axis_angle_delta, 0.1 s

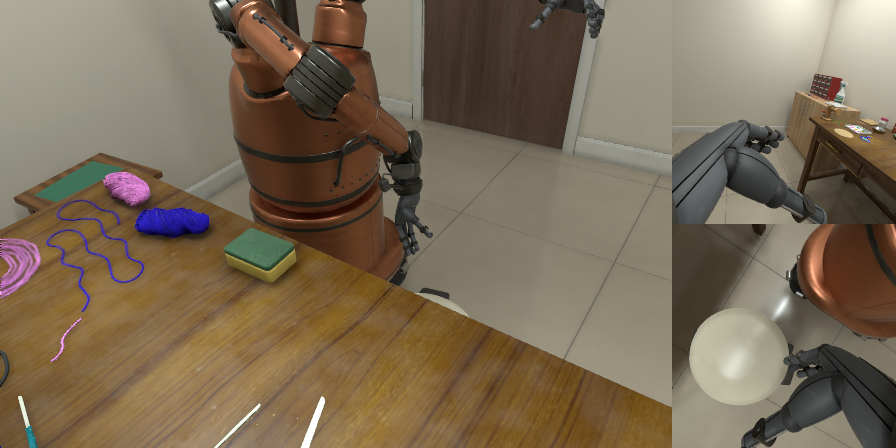R 431 -135 540, 75 -31 -58, -58 12 -81, 81, tips 13 -10 103, 18 89 104, 3 90 105, -11 90 102. L 603 70 972, 8 -88 -46, -99 -4 -10, 81, tips 13 10 103, 18 -89 104, 3 -89 105, -11 -90 102. Camera 887 -903 1241, -55 60 -58, 78 62 -9

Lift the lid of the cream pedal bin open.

right position: -0.2 2.6 -4.9; rotation: 0.74 -0.21 -0.64 9.4
left position: 0.0 0.0 0.0
